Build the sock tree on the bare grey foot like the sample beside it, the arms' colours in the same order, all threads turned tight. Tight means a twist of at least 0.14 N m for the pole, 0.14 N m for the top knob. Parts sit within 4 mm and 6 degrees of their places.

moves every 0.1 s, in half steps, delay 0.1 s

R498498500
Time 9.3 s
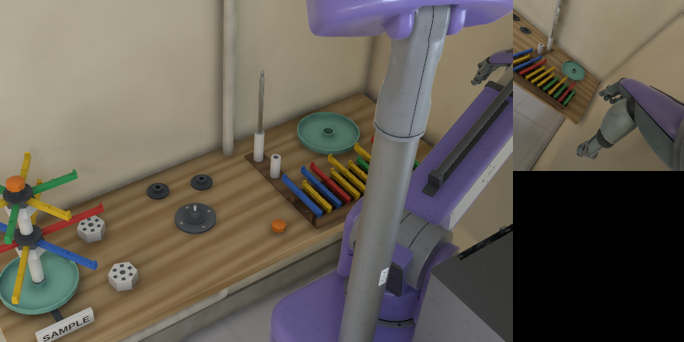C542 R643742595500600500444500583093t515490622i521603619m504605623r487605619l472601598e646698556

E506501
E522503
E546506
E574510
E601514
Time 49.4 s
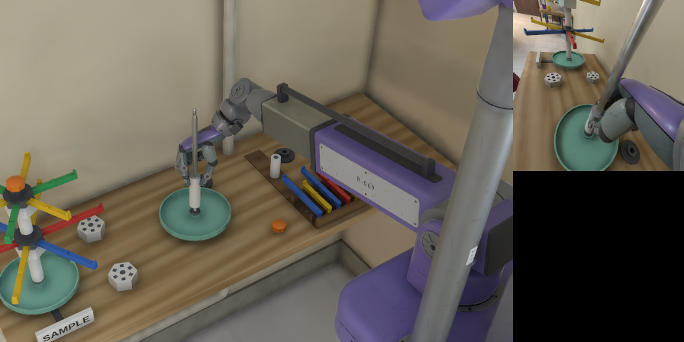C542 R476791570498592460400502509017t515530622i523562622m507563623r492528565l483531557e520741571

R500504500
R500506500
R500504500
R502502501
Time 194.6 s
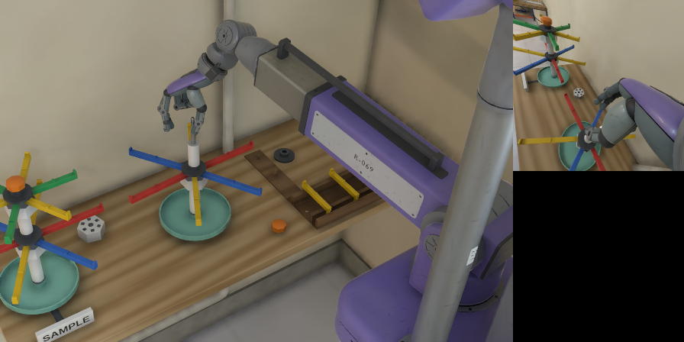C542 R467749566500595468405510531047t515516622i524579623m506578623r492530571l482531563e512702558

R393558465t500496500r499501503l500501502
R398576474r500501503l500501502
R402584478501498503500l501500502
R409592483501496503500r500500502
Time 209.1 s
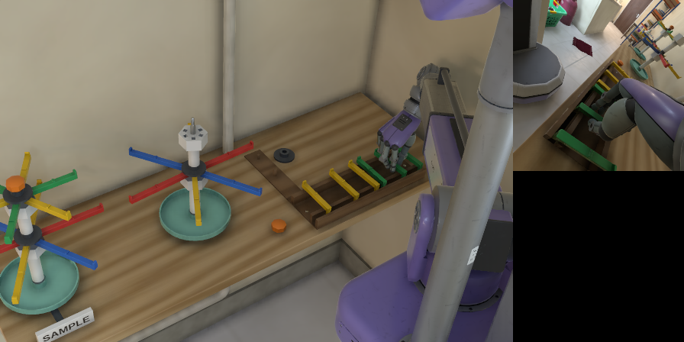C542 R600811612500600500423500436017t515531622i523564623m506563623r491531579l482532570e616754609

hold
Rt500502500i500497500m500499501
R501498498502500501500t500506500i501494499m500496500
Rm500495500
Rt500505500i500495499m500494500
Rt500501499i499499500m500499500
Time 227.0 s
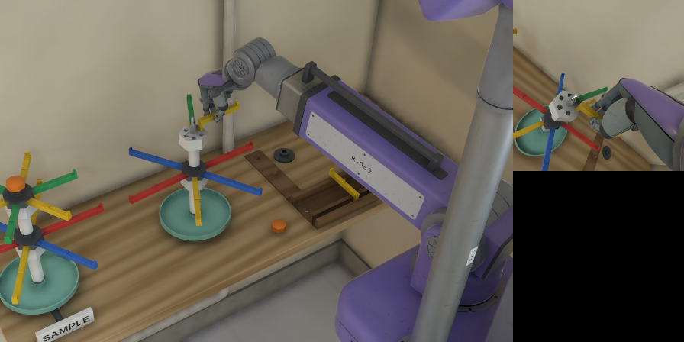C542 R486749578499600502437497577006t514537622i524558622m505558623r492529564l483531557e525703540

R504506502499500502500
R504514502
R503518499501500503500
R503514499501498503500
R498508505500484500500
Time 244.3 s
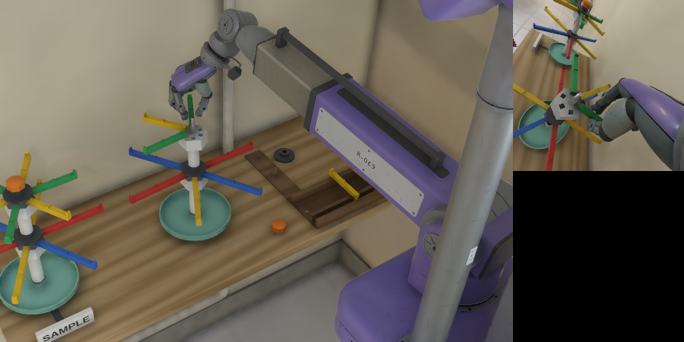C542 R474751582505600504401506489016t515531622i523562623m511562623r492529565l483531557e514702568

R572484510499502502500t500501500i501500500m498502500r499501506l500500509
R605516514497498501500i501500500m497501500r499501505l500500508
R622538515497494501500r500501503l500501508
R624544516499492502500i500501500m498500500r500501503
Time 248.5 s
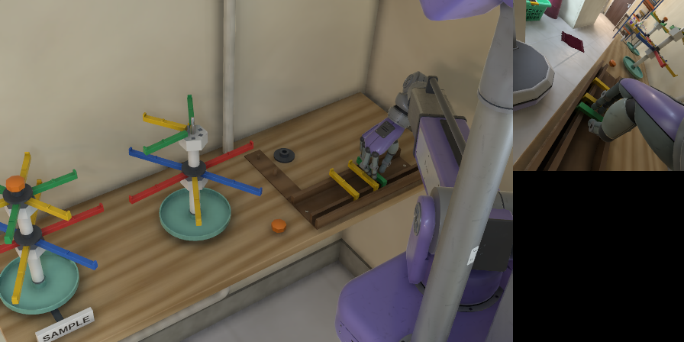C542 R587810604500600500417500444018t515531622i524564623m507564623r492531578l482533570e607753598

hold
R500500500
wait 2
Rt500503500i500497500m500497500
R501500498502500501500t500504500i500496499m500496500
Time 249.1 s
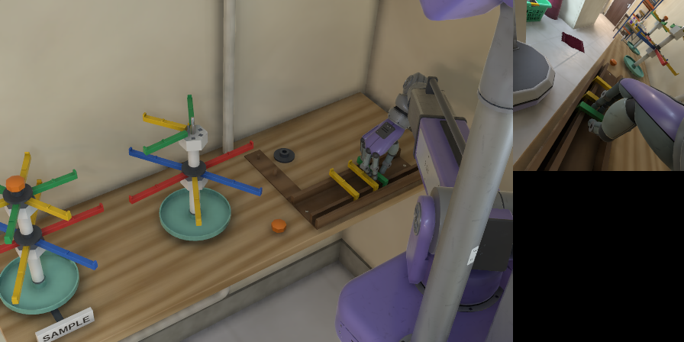C542 R588811604500600499417500444018t515531622i524564623m507564623r492531578l482533570e607754599

Rt500504500m500496500
Rt500504500i500497499m500495500
R500498500t500504500i500499500m500495500
Rt500499500i500500501m499500500
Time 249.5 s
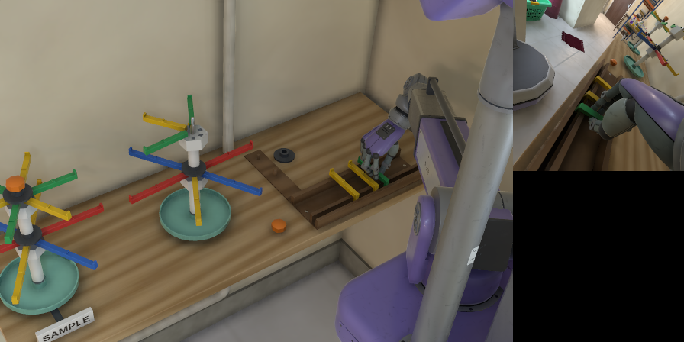C542 R588811604500600500417500444010t515535622i524560622m507560623r492531578l482533570e607754599

hold
Ri500499500
Ri500497500
Ri500495499
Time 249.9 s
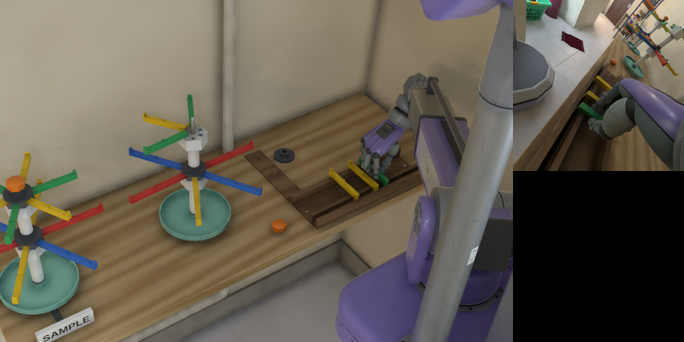C542 R588811604500600500417500444011t515533622i524560622m506560623r492531578l482533570e607754599

Ri500495499m501500500
Rt500505499i499499500m500498500
Rt501514495i499496499m500494498r500499497l501499498
Rt503522491i498493497m499490495r500499496l501499496
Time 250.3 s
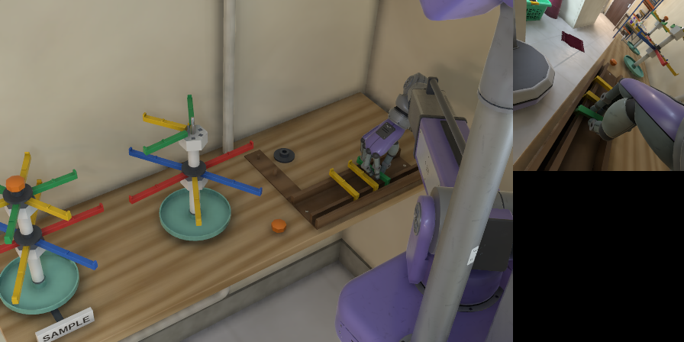C542 R588811604500600500417500444010t515533622i524556622m506560623r492531578l482533570e607754599

Rt503523490i498490496m500489494r500499496l502499496
R499494497t503521491i498488496r500499496l502500496
R497466497m500490495r500499496l502500496
R489436495500508500500r500499496l501499496
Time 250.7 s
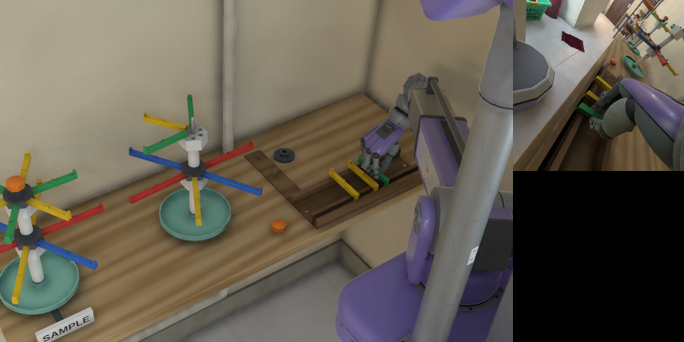C542 R588811604500600500417500444007t515536621i524557622m507558622r492530575l483531566e607754599

R460424482500532500500m498490496r500499496l501499496
R427428467500556500500r500499496l500499496
R407432458500570500500
R402434458500574500500r500499496l500500497
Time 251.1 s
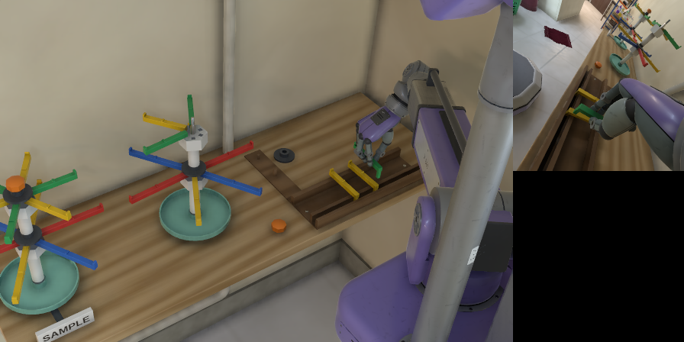C542 R580797601500600500407500463007t515536621i525557622m506558622r492529570l484530561e603742590

R401438462502576501500r500499496
R398440474501578503500
R397446500501574503500r500500497l500501499
R393448524501570503500
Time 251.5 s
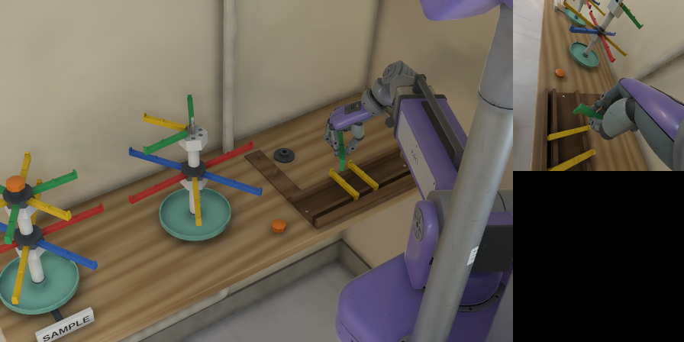C542 R559784594501600500401501517007t515536621i525557622m506558623r492528566l483530557e589730568

R389448532502566501500
R389448523502564501500
R386444504504562502500r500501498
R389444488504560502500
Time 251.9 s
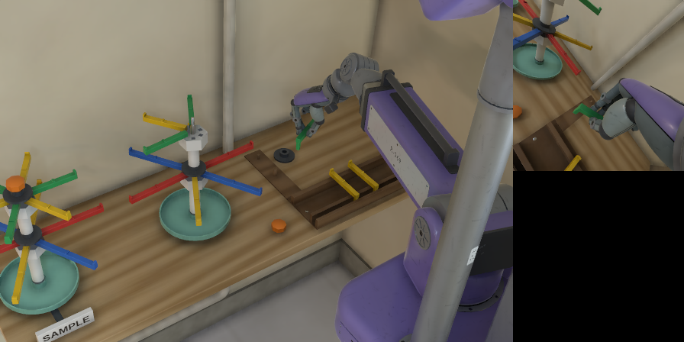C542 R536773599501600499421502561007t515536621i525557622m506558623r492528565l483531556e568721561

R394444468502560501500
R401442451502562501500
R413440435501562503500
R426442421501564503500
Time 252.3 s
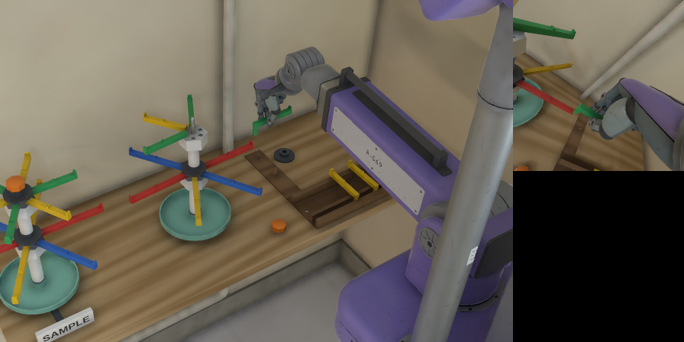C542 R514761593501600500454501589007t515536621i525557622m506558623r492529564l483531556e543712549

R443446407500568500500
R456450402500570500500
R456452412500570500500
R449456429500568500500
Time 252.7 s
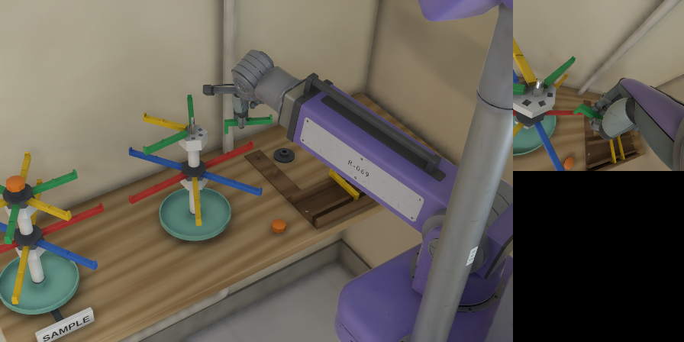C542 R500750574500600500501500600007t515536621i525557622m506558623r492529564l483531556e523703530

R444478459497552501500
R448502488497530501500
R469510501496514498500
R490504502
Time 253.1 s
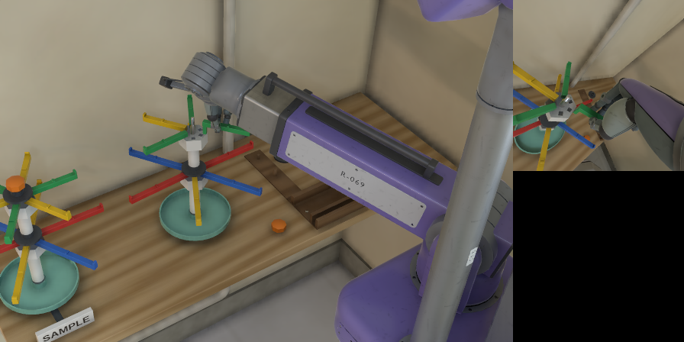C542 R489745564500600501537499593007t515536621i525557622m506558623r492529564l483531556e504699524

hold
hold
hold
hold
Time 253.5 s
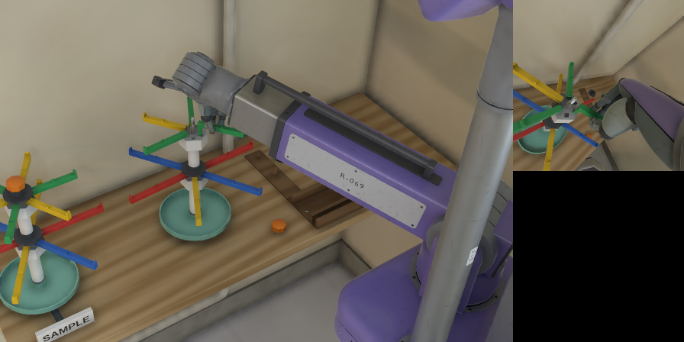C542 R487746564501600500539500592007t515536621i525557622m506558623r492529564l483531556e501699525

R505498502
hold
hold
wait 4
R500500500501508498500
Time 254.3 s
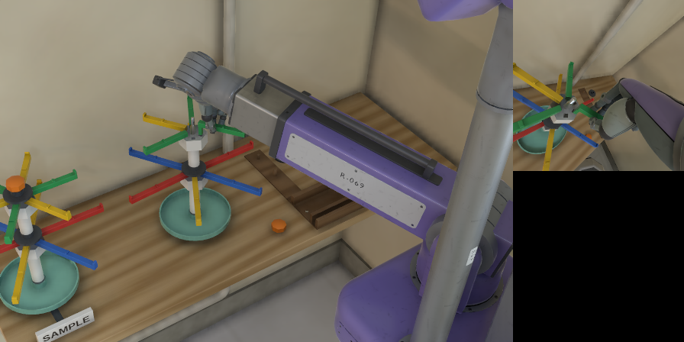C542 R488746565501600500539500592007t515536621i525557622m506558623r492529564l483531556e502699525

R496502498500516496500
R498506499500514496500
R504508502
R507508503i497488496
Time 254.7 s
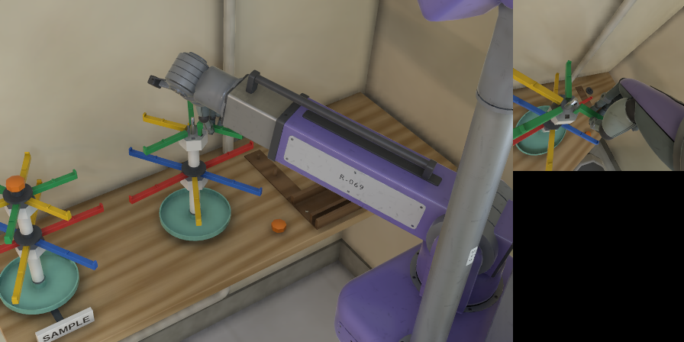C542 R487746564503600500546499589007t515536621i525557622m506558623r492529564l483531556e498700526

R505508502
R502506501
hold
hold
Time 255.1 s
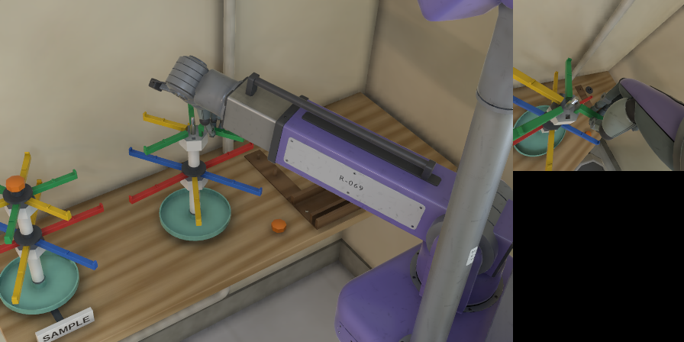C542 R488748565503600500547499589007t515535622i524556621m506558622r492529564l483531556e498702526

hold
R504506500499500502500
R504514500501500503500
R504516500
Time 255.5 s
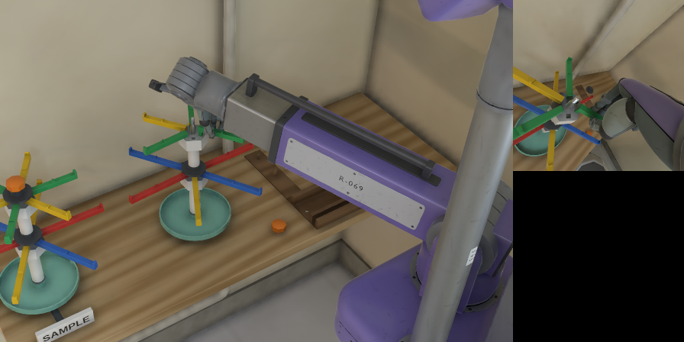C542 R488750565502600500546499589007t515535622i524556621m506558622r492529564l483531556e498702526

R504514502500496500500
R504508506499482502500
R507502514499466502500
R508498521500450500500
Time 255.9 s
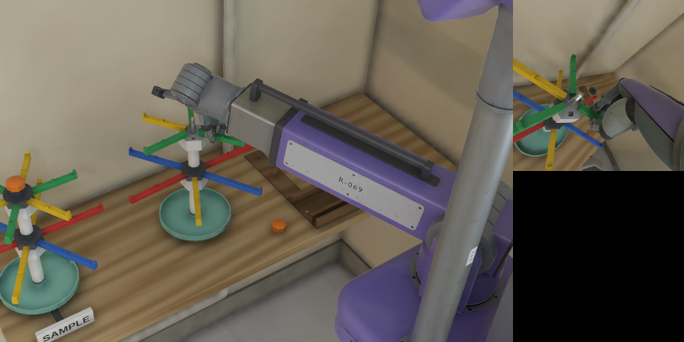C542 R488752566502600500539500592007t515535622i524556621m506558622r492529564l483531556e500705526

R506496527502440501500
R502496529502432501500
R500498530502428501500
R495498531499430502500
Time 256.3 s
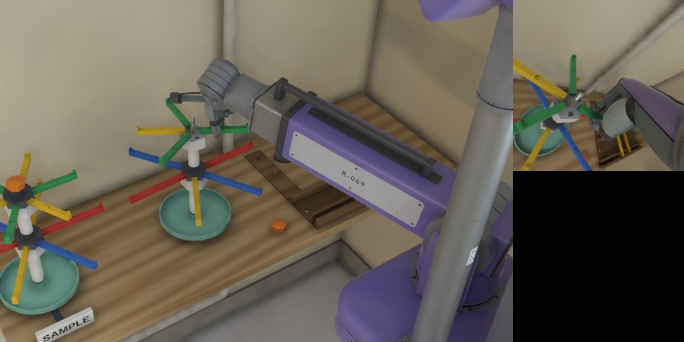C542 R488752571502600501495499600007t515535622i524556621m506558622r492529564l483531556e511705528

R492498527499434502500
R492498523501444503500
R493498516501456503500
R495498511502474501500
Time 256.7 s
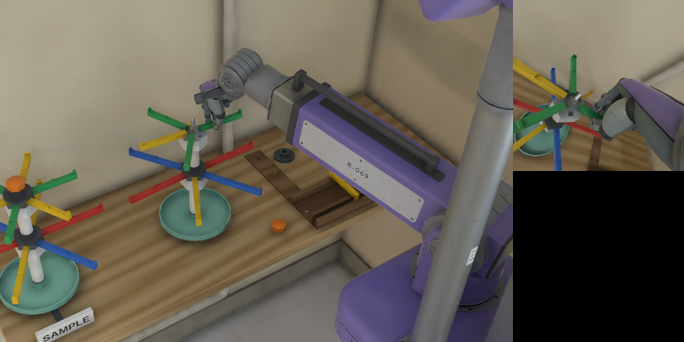C542 R486752577501600501453499588007t515535622i524556621m506558622r492529564l483531556e520705536

hold
hold
R503498499499500502500
hold
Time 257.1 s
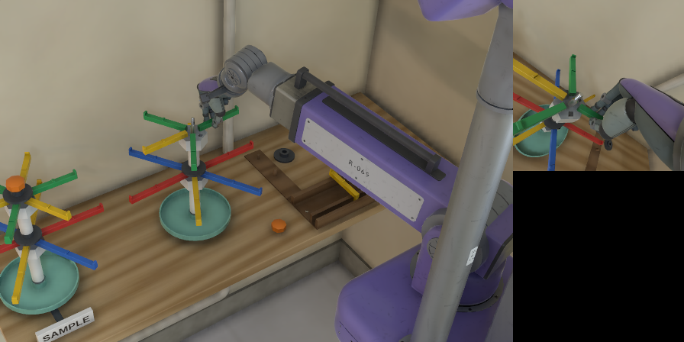C542 R486752578501600502446499584007t515535622i524556621m506558622r492529564l483531556e522705538

hold
Rt503517493i497491497m500493496
R503498499499500502500t501506498i499497499m500498499
Rt500499500i501500500m500501500r500500501
Ri501500500r499500500
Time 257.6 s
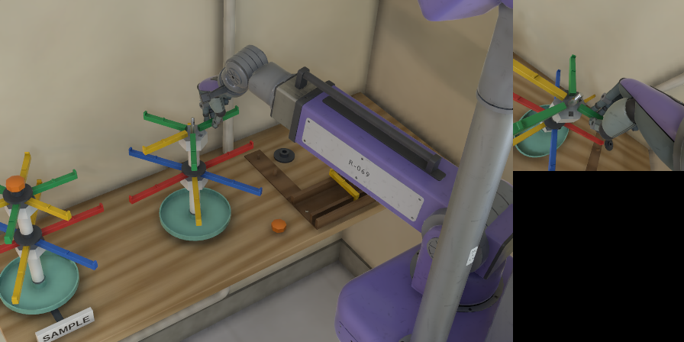C542 R486752577500600501446499584007t515535622i523557622m506559622r492529564l483531556e522705538

R502498501t500499500m500501500r500500499
Ri499501500m500501500r500500499
R502494501t500498500i499503501m500503500
R504486500501500498500t500496500i499504501m500504500
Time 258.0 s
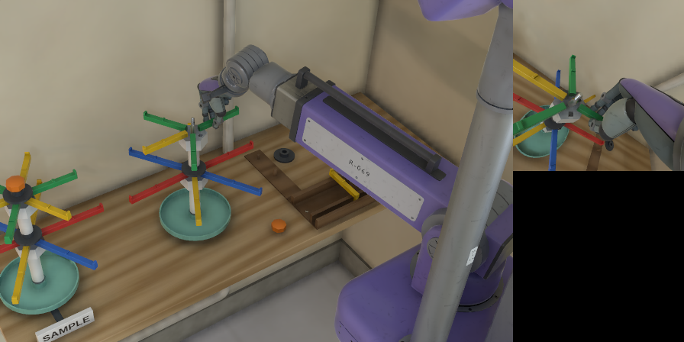C542 R486752578500600501446499584011t515533622i525558622m506560623r492529564l483531556e522705538

R516472498501494498500i500503501m500502500
R534462498500486500500t500499500i500504501m500501500r499501505l500499505
R567460508500468500500t500501500r499501506l500500509
R596470521498450499500i500502500l500499508
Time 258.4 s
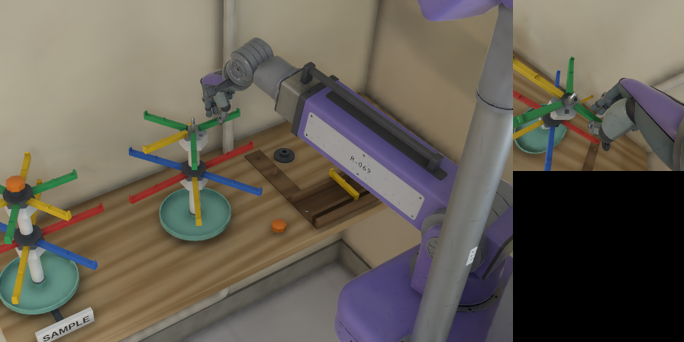C542 R489747577500600502442499581018t515530622i524562623m506563623r492529565l483531557e526701539

R608498533498440499500r500500506l500501508
R607528541499440502500t500501500r500500505l500501505
R603552535500444500500r500501504l500502504
R599564523498448499500r500501502l500502504
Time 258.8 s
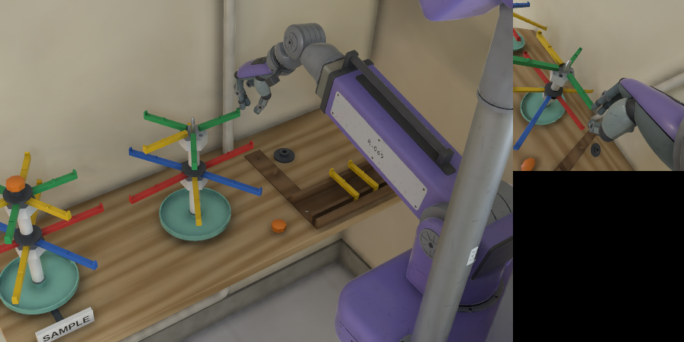C542 R509747583500600501415499553017t515531622i524564623m506563623r492530575l482531567e548701550

R597572508498450499500r500501502l500501502
R595574499500452500500l500500502
R593576489501452498500
R592578486499452497500
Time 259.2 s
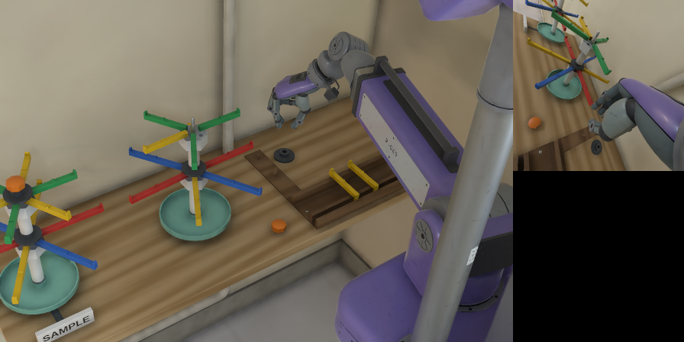C542 R530762586499600500402499519017t515531622i524564623m506563623r492531578l482532569e566713560

R589582496499452497500
R585582512499450497500
R583586520499448497500
R582586523499450497500
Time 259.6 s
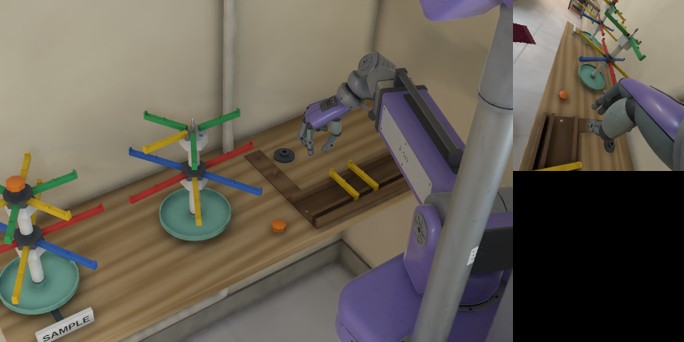C542 R548779585499600500401499483017t515531622i524564623m506563623r492531578l482532570e580726569

R579584524499452497500
R572582521500456496500
R551572514500468496500
R527556508502482496500
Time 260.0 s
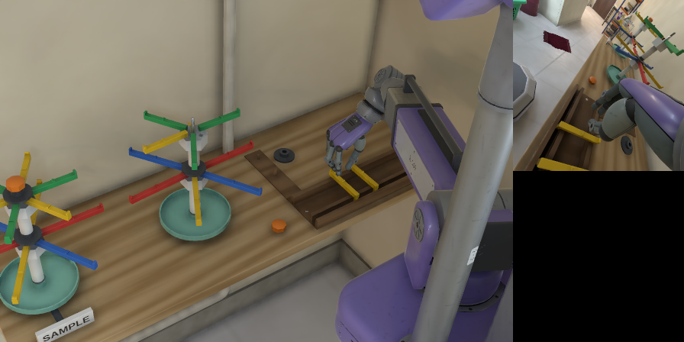C542 R565797590499600499413499451017t515531622i524564623m506563623r492531578l482532570e589742582

R511532505501492498500
R504512502
hold
hold
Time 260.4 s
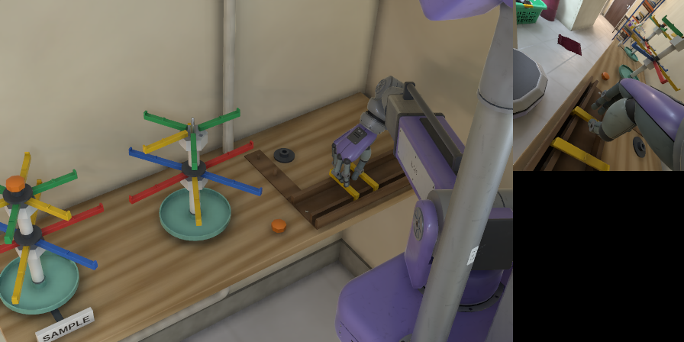C542 R568805591500600499417499444017t515531622i524564623m506563623r492531578l482532570e591748586

hold
hold
R498498499
hold
hold
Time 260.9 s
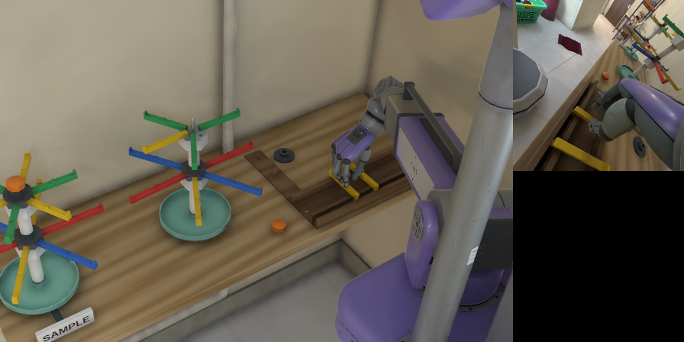C542 R568805591500600499417500444017t515531622i524564623m506563623r492531578l482532570e591748586

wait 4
R499506497
R499516497503498499500
R499522497
R500522500
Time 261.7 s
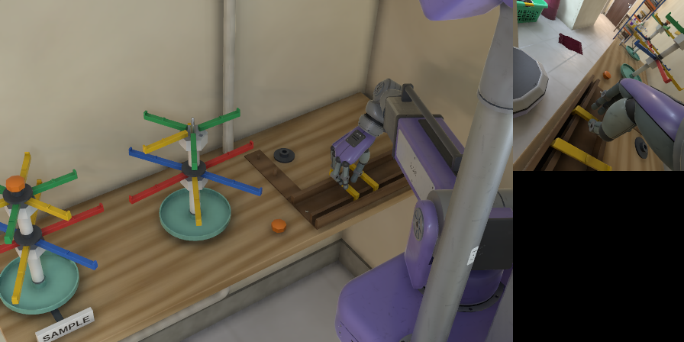C542 R568807591501600500418501443017t515531622i524564623m506563623r492531578l482532570e590750585

R500518500498500499500
R502514501
R500506500498500499500
hold
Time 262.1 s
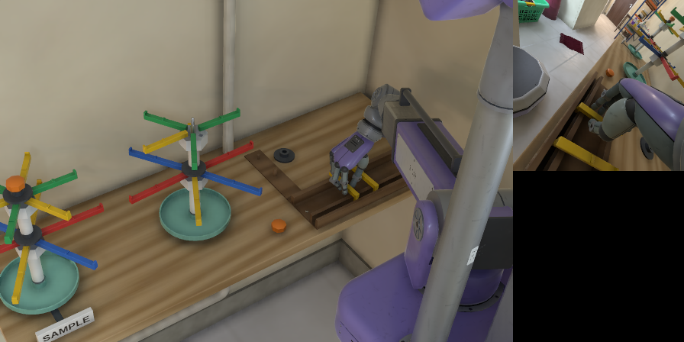C542 R568811591501600499418501443017t515531622i524564623m506563623r492531578l482532570e590753586

hold
hold
R503500499502500501500t500503500i500498500m500497500
Rt500505500i500496500m500496500
Rt500505500m500495500
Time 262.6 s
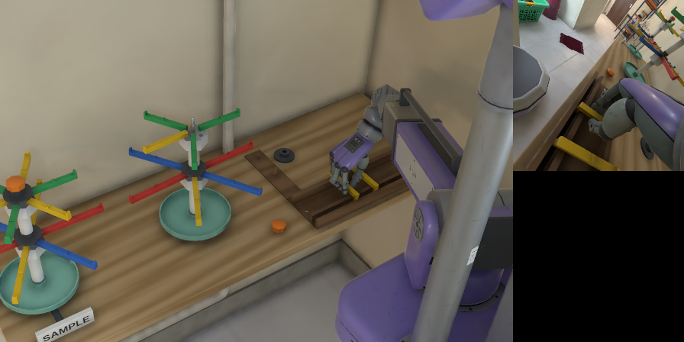C542 R568811591501600500418501443015t515533622i524563623m506562623r492531578l482532570e590753586

Rt500504500i500496499m500495500
Rt500499500i500496499m501500500
Rt500501499i499500500m500499499
R500498500t501510496i499497499m500496498r500500498l501500499
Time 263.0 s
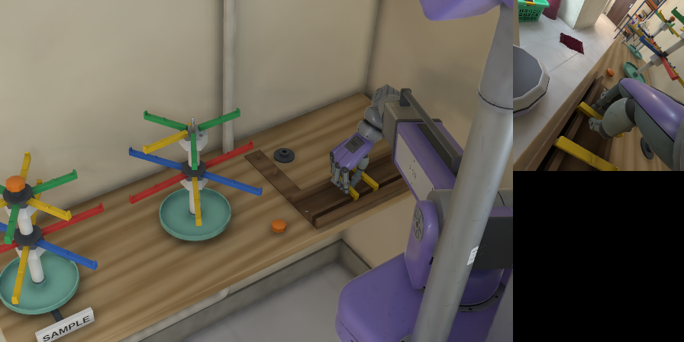C542 R568811591501600500418501443010t515534623i524559622m506559623r492531578l482532570e590753586

Rt502519492i499494498m499491496r500499496l501499497
Rt503523490i498489497m499489495l502499496
Rm499489495r500499496l502499496
Rt502520492r500499496l502500496
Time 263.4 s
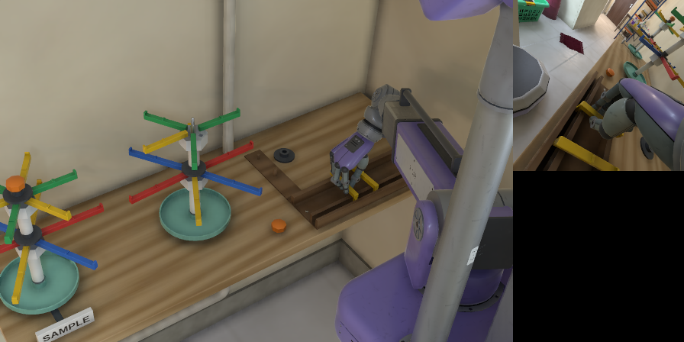C542 R568811591501600500418501443007t515537621i523560622m506559623r492530575l483531567e590753586

Rm500488495r500499496l501499496
Rt502520491m500489495r500499496l501499496
Rr500499496l500499496
Rr500499496
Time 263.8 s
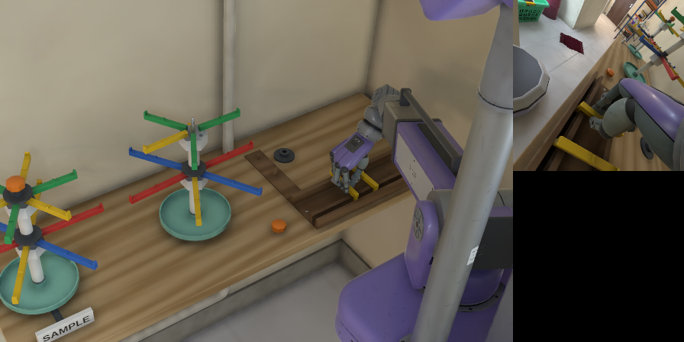C542 R568811591501600500418501443007t515537622i523558622m506558623r492529571l484530561e590753586

R501494498r500499496
R499466497502502501500r500499496l500501499
R493434497502506501500
R471412491499524502500
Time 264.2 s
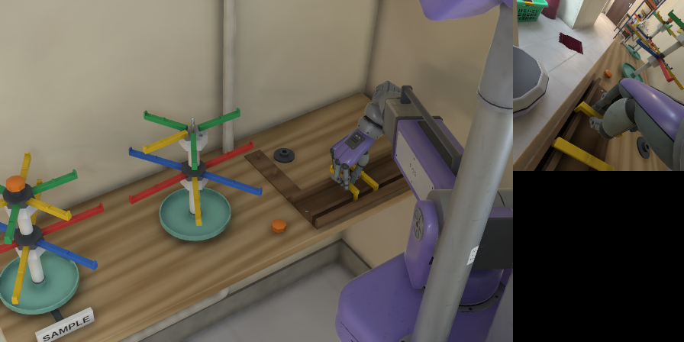C542 R568806591501600501417501444007t515537622i523558622m506558623r492528567l483530558e590751585

R449400486499544502500r500500497l500501499
R435396480500558500500
R428398479500564500500
R427402487499564502500
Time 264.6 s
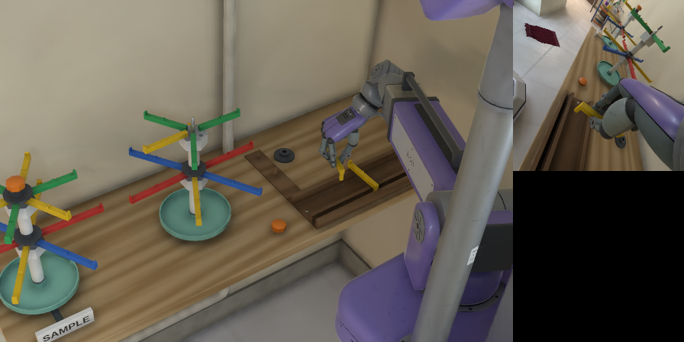C542 R557786588501600500404501474007t515537622i523558622m506558623r492528565l483531557e586734576

R425404497501562503500
R422408513501560503500
R416410526501560503500
R413414527500562500500
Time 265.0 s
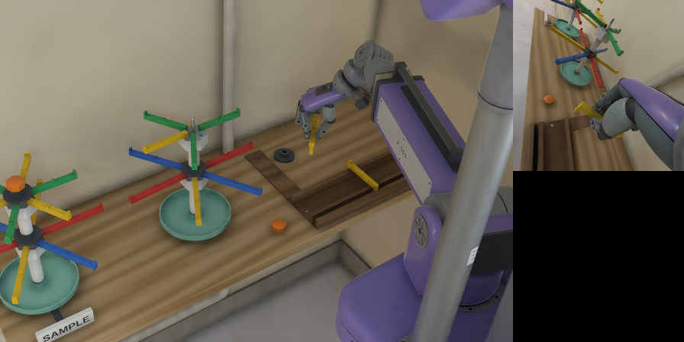C542 R541766589501600500402501518007t515537622i523558622m506558623r492528565l483531557e576718564

R409416518502564501500
R404420503501566503500
R402426489501570503500
R404440470502574501500
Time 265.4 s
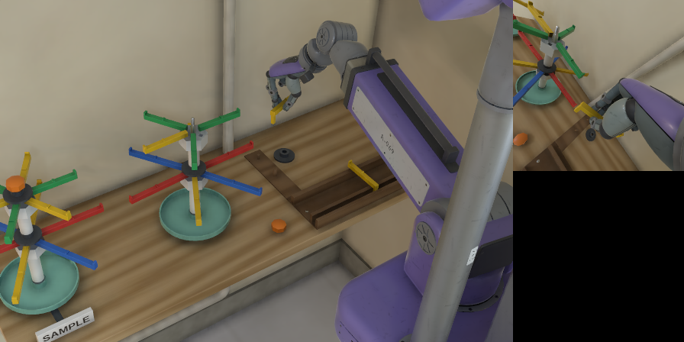C542 R521749591501600499421502561007t515537622i523558622m506558623r492528565l483531557e559704557

R410452455502576501500
R426470440502576501500
R442486430502576501500
R461500421502578501500i499492498r499501498
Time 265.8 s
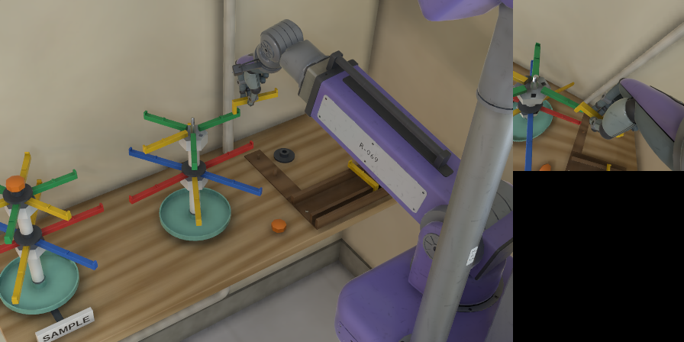C542 R504741581501600499464501593007t515537622i523558622m506558623r492528565l483531557e536696541

R472508420502578501500
R468510435500574500500
R454510455498570499500
R449516477498554499500
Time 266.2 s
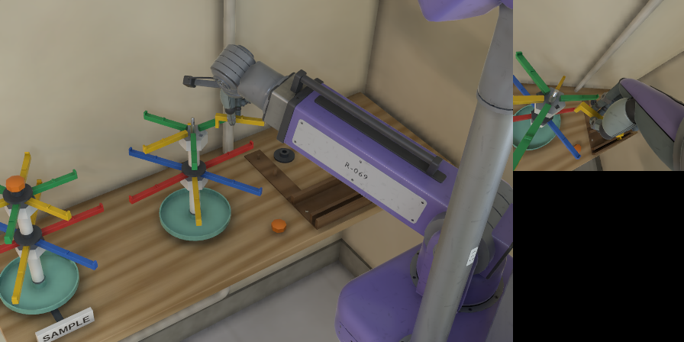C542 R496742566500600501518499598007t515537622i523559622m506558623r492528564l483531556e518697525

R454522495498534499500
R475518502
R492506503
R502500501499500502500
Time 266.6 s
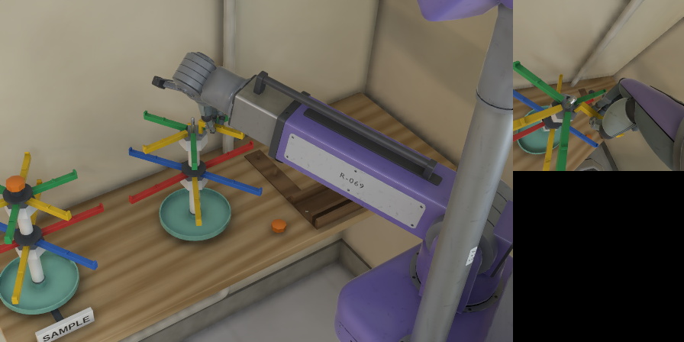C542 R487746564501600500539499592007t515537622i523559622m506558623r492528564l483531556e502699524

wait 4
R504498500
hold
hold
R504498502
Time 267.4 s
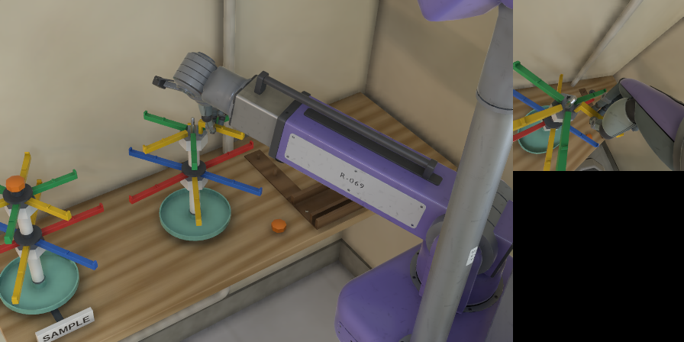C542 R488745564500600500539500592007t515537622i523559622m506558623r492528564l483531556e502699525

hold
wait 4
R501502498503502497500i499492498m499488494
R498506495507502494500
R502508496506500496500
